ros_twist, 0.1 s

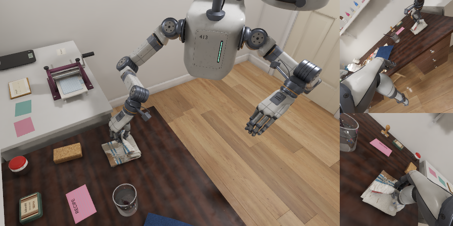R 483 -286 72, 0 1 -100, 70 -71 -1, 4, tips 15 39 124, 21 58 125, 4 57 125, -13 52 122, -27 53 109. L 398 240 236, 0 1 -100, -69 72 1, 96, tips 15 12 123, 21 -106 124, 4 -106 125, -13 -107 122, -28 -104 102. Camera 1009 53 826, -69 -17 -71, -25 97 1

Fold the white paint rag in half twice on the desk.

right_twist: {linear: {x: 0.031, y: -0.031, z: -0.066}, angular: {x: 0.00, y: 0.00, z: 0.00}}
right_gripper: {position: 0.000}
right_thumb: {thumb_x: 0.000, thumb_y: 0.000, thumb_z: 0.000}
right_index: {index_x: 0.000, index_y: 0.000, index_z: 0.000}
right_middle: {middle_x: 0.000, middle_y: 0.000, middle_z: 0.000}
right_ring: {ring_x: 0.000, ring_y: 0.000, ring_z: 0.000}
right_little: {little_x: 0.000, little_y: 0.000, little_z: 0.000}
left_twist: {linear: {x: 0.000, y: 0.000, z: 0.000}, angular: {x: 0.00, y: 0.00, z: 0.00}}
left_gripper: {position: 0.096}
left_thumb: {thumb_x: 0.000, thumb_y: 0.000, thumb_z: 0.000}
left_index: {index_x: 0.000, index_y: 0.000, index_z: 0.000}
left_middle: {middle_x: 0.000, middle_y: 0.000, middle_z: 0.000}
left_ring: {ring_x: 0.000, ring_y: 0.000, ring_z: 0.000}
left_little: {little_x: 0.000, little_y: 0.000, little_z: 0.000}
